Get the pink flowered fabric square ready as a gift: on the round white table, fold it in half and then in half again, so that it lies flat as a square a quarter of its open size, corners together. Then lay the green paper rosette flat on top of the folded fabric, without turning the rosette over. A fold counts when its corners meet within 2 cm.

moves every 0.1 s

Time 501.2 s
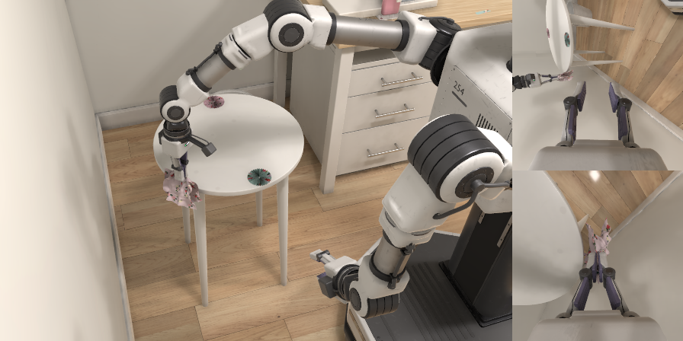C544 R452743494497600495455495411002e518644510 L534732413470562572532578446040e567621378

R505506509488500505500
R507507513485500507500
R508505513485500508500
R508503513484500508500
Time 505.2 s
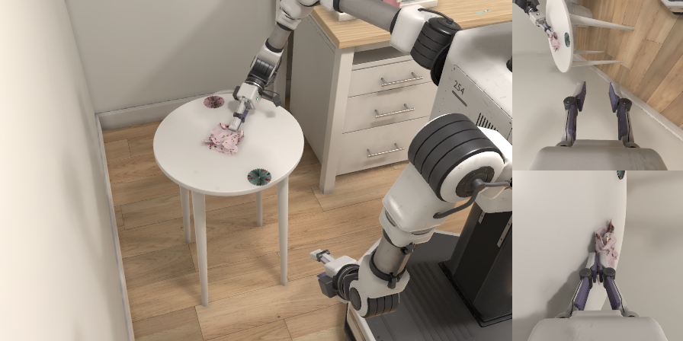C544 R485757559460547421478412458002e542661591 L534732414470562572532578446040e567621377

hold
hold
hold
R501498499500500500508
R501497499500500500514
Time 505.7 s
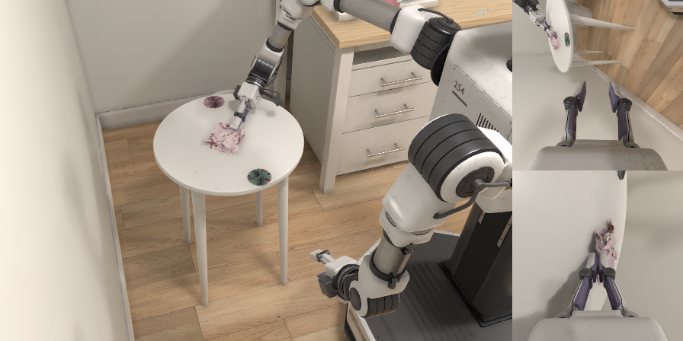C544 R485757559460547421478412458002e543661592 L534732414470562572532578446040e567621377

R501497500
R502497501
R503495504
R506492508
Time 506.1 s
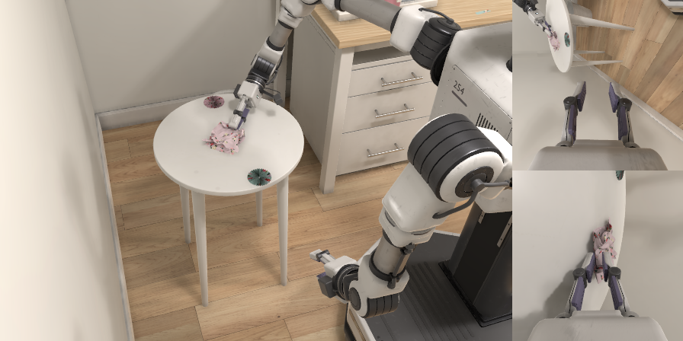C544 R485756560460547421478412458015e544661593 L534732414471562572532578446040e567621377

R508488512
R508484512501500500508
R503480504506499497500
R498478496512499493513
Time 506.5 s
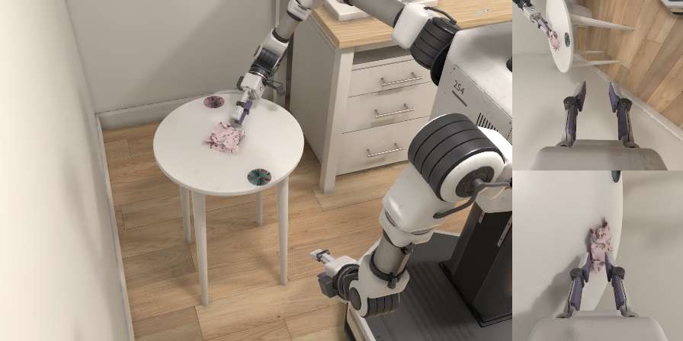C544 R488751564461550423477413456024e554658601 L534732414470562572532578446040e567621377

R494478491516500492500
R492481491518500492509
R492484491518500492500
R493486491518500491510
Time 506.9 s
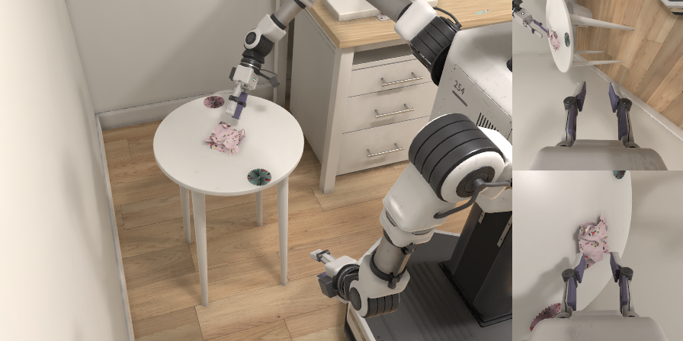C544 R484744560468570436468429438043e559652604 L534732414470562572532578446040e567621377

R494489490518500491500
R494491490518500491509
R494493490518500491500
R494495490518500491509
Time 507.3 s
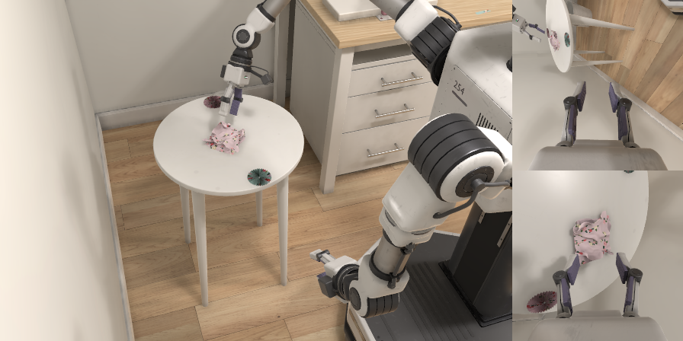C544 R481740557477587455461450423062e550640594 L534732414470562572532578446040e567621377

R493496490518500491500
R493497490518500491509
R493497490518500491500
R493497490518500491510
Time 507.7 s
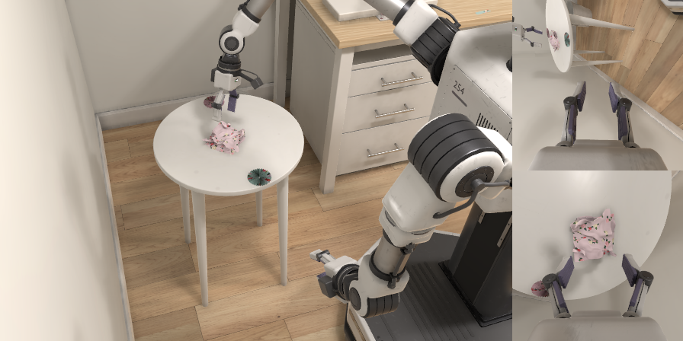C544 R477740553489597478456476414080e538630576 L534732414470563572532578446040e567621377

R493497490518500491500
R494498490517500492500
R496498493511500495500
hold
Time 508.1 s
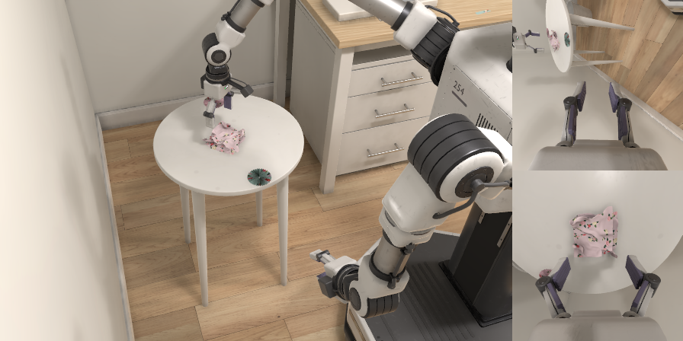C544 R474739549500600500455500411090e529628558 L534732413470562572532578446040e567621378

hold
R502499500500500500500
hold
hold
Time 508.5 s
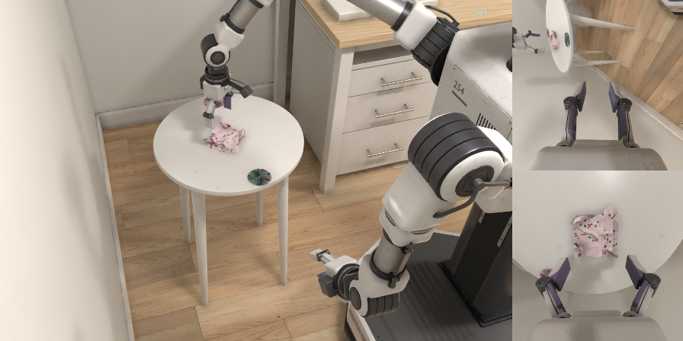C544 R474739549500600500454500411090e529628557 L534732414470562572532578446040e567621378

R501498500
hold
hold
R501498500
hold
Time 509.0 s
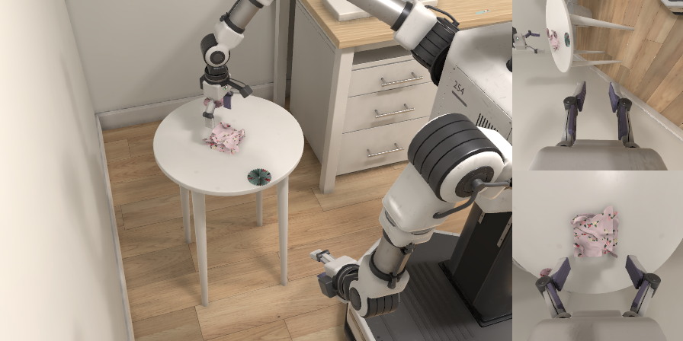C544 R474739549500600500454500411090e529628558 L534732414470562572532578446040e567621378

hold
hold
R502499500503511502500
R503500500506522503497
R503501500508528504500
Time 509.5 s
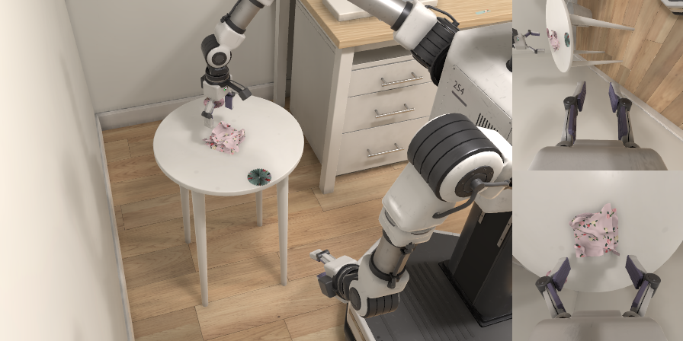C544 R474739550499600504443502418089e529627557 L534732414470562572532578446040e567621378

R503501500508528505497
R502501500508528506500
R502502500508528507500
R502503500508528508500
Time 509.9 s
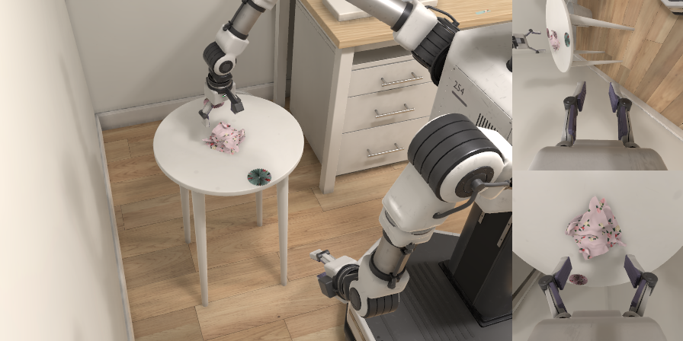C544 R475740550496599514419505442086e528626552 L534732414470562572532578446040e567621378

R503503500508527509500
R502503500508527509500
R502503500509527507500
R501504500511528505500
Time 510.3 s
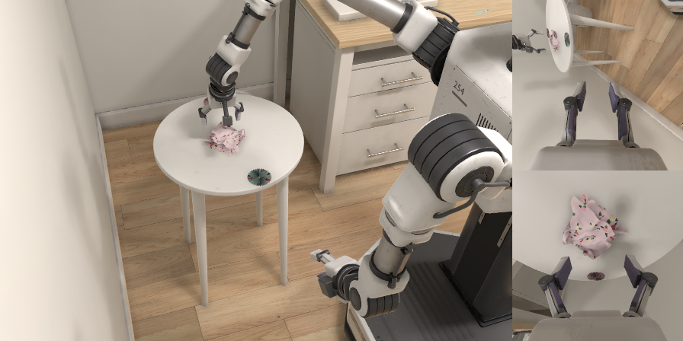C544 R475742550493595529402499481086e525627546 L534732414470562572532578446040e567621378

R501505499512527503500
R500506499514526500500
R500506500516525498500
R499506499518523495500
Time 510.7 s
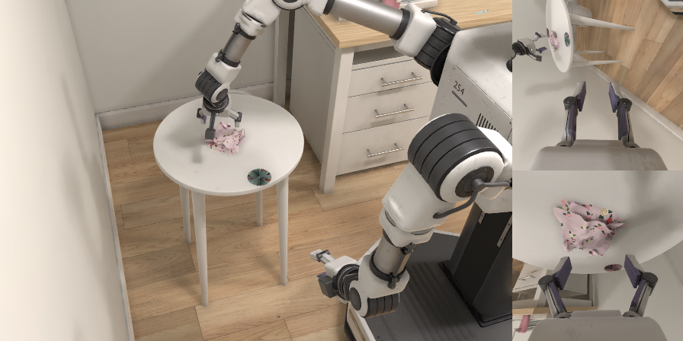C544 R475745550506588547401498516086e520634533 L534732414470562572532578446040e567621378

R499506499519521493500
R499507499520519492500
R499507499520517491500
R500505499514511494500
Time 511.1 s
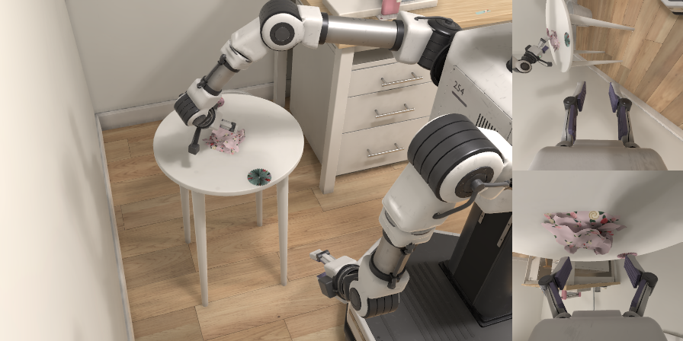C544 R474747550527574562408500540086e515654521 L534732414470562572532578446040e567621378

R501502499
hold
hold
hold
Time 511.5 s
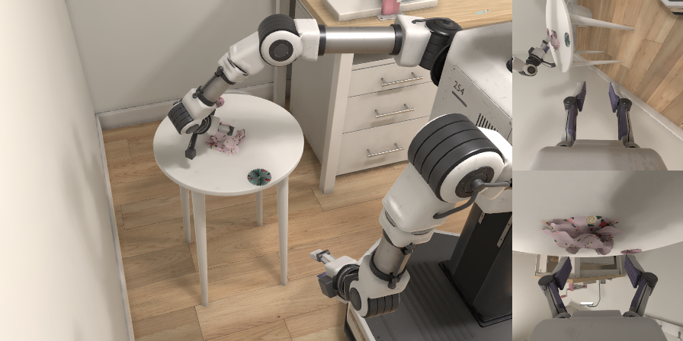C544 R474748549534567566411500546086e515659519 L535732414470562572531578446040e567621378

hold
hold
R501500500
hold
hold
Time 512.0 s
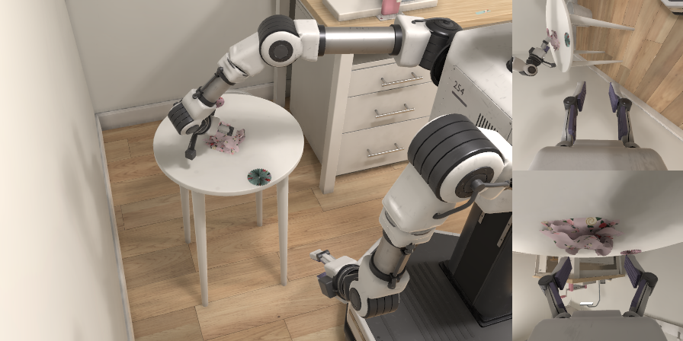C544 R474749549534567566411500546086e515659519 L534732414470562572532578446040e567621378

hold
R504493503493500503490
R508487506486500507481
R511485508482500509500
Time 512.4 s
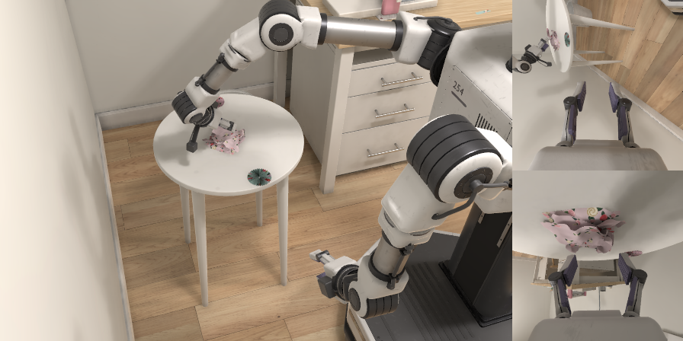C544 R476746551530576558411500546067e515652523 L534732414471562572532578446040e567621378

R511488508482500510491
R510491507482500509500
R510493507481500509496
R510496507481500509500
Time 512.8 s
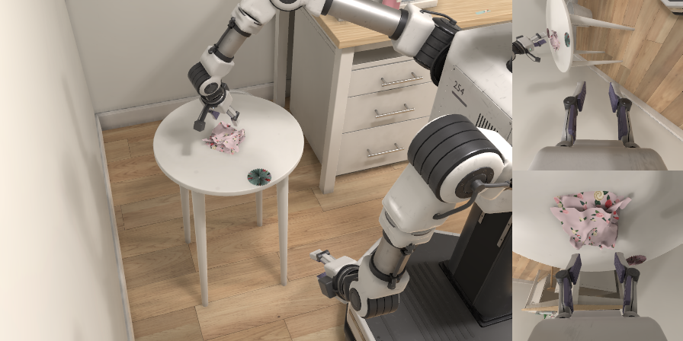C544 R479743554519591537411500545057e520635538 L534732414471562572532578446040e567621377

R510498508481501509496
R510500508482501509500
R510501508482500509500
R510504508482500509497
